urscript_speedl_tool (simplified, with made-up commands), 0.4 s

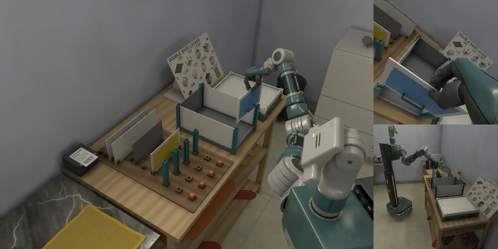R 296 903 1333, -5 100 1, -82 -5 57, 0, tips 16 39 123, 23 51 124, 7 51 125, -10 40 63, -21 38 54. Base. Camera 2010, 0 64 77, 100 0 0

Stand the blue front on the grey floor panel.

speedl(in_tool([-0.007, -0.008, 0.020, -0.02, -0.01, 0.00]), a=5)
rq_move(255)
set_thumb([0.000, 0.000, 0.000])
set_index([0.000, 0.000, 0.000])
set_middle([0.000, 0.000, 0.000])
set_ring([0.000, 0.000, 0.000])
set_little([0.000, 0.000, 0.000])
set_base([0.000, 0.000, 0.000])
